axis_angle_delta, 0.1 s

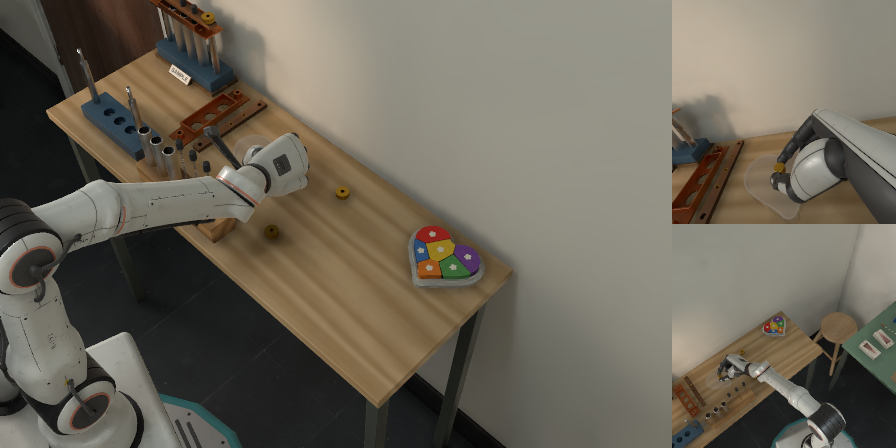R 574 323 847, 3 73 -68, 100 0 4, 6, tips 21 45 177, 22 81 179, 9 62 98, -14 57 88, -30 57 79. Base. Camera 180 -701 1968, 30 55 -78, 87 -49 -1

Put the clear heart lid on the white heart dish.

position: 0.0 0.0 0.2; rotation: 0.96 -0.21 0.18 0.2; gripper: 0.0; thumb: 0.1 1.7 -0.5; index: 0.2 -1.6 -0.5; middle: 0.0 0.0 -0.4; ring: 0.0 0.1 -0.4; little: 0.0 0.1 -0.3
base: 0.0 0.0 0.0
